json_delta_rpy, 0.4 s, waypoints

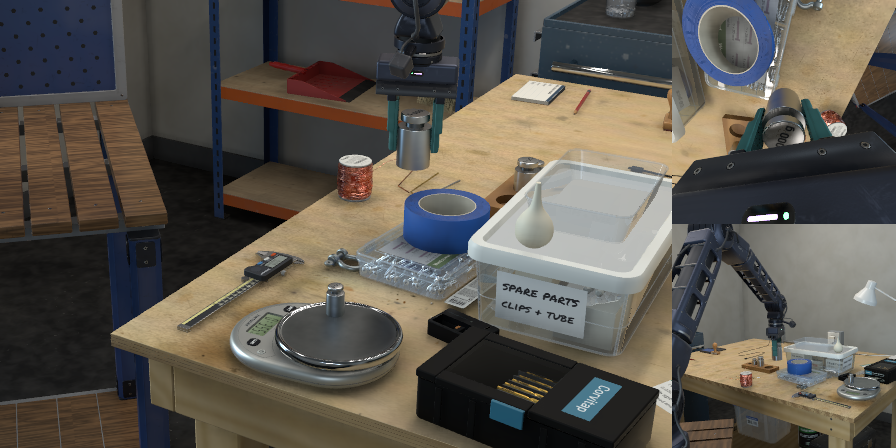R 504 610 138, 0 -1 -100, -39 -92 1, 48. Camera 1918 93 664, -88 25 -40, 27 96 2

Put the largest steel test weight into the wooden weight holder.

{"arm": {"position": {"x": -27.3, "y": 166.4, "z": -11.4}, "rotation": {"roll": 0.4, "pitch": 0.2, "yaw": -2.2}, "grip": 0.34}}
